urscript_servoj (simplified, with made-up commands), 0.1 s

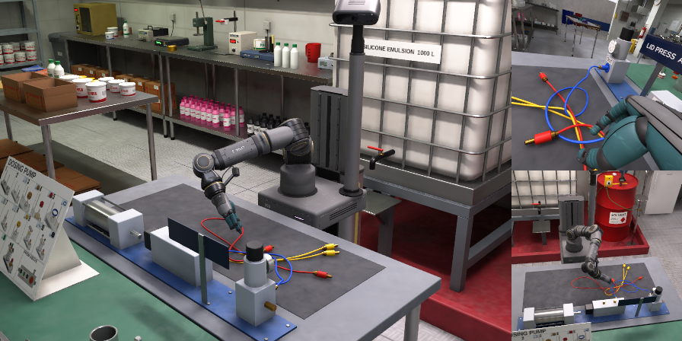R joints -45 58 -67 80 -83 -91 114, 528 188 963, -37 33 -87, 68 74 -1, 13, tips 12 22 105, 12 57 106, 5 37 63. Torso joints 528. Base. Camera 1543 1315 1696, -65 -68 -34, -72 70 -2
servoj([-0.7900, 1.0130, -1.1686, 1.4045, -1.4490, -1.5820, 1.9848])
rq_move(215)
set_thumb([0.012, 0.022, 0.105])
set_index([0.012, 0.057, 0.106])
set_middle([0.005, 0.037, 0.063])
set_torso([0.528])
set_base([0.000, 0.000, 0.0000])

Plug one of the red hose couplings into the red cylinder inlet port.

servoj([-0.6581, 1.1193, -1.0592, 1.1122, -1.4472, -1.6942, 2.0452])
set_thumb([0.012, 0.021, 0.105])
